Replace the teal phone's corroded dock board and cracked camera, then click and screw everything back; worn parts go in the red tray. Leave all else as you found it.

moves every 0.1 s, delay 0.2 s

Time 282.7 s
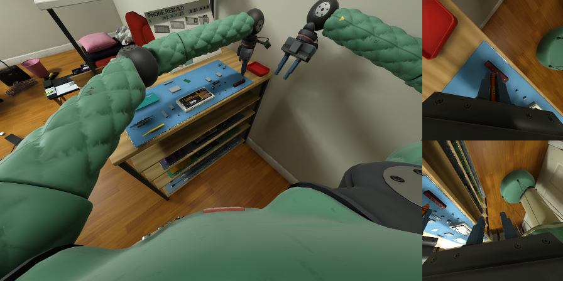C557 R575592396460586469562500421034e676563316 L544612436500600499463499407012e443561357

hold
hold
hold
hold
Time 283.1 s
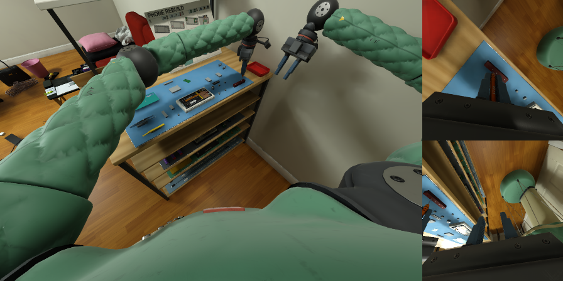C557 R575592396460586469562500421034e676563316 L544612436500600500463499407012e443561358

hold
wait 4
L499499498
hold
hold
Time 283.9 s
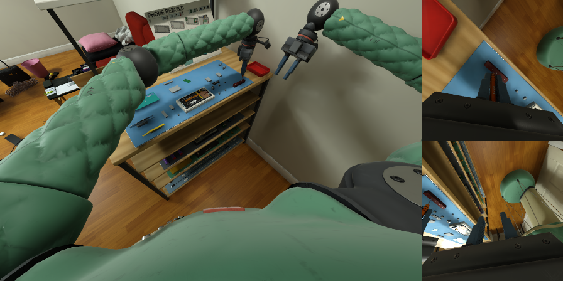C557 R575592396460586469562500421034e676563316 L544612436500600500463499407012e443561357

L500499499
hold
L499499498
hold
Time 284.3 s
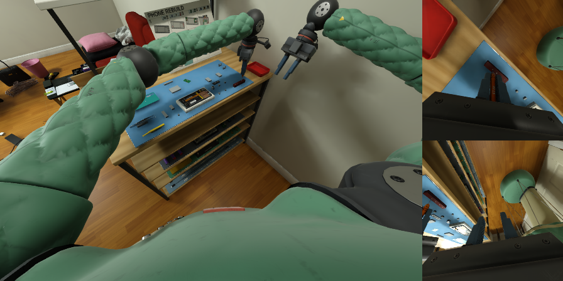C557 R575592396460586469562500421034e676563316 L544612436500600499463499407012e443561358

hold
hold
L499498499
L499497499
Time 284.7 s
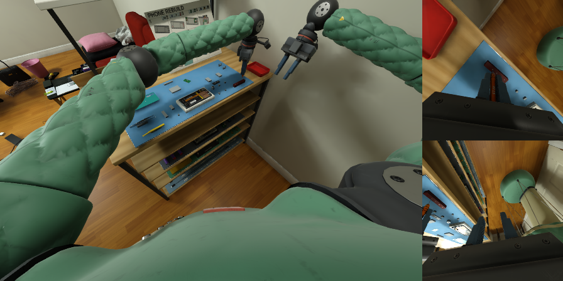C557 R575592396460586469562500421034e676563316 L544612436500600500463500407012e443561358

hold
hold
L500498498
hold
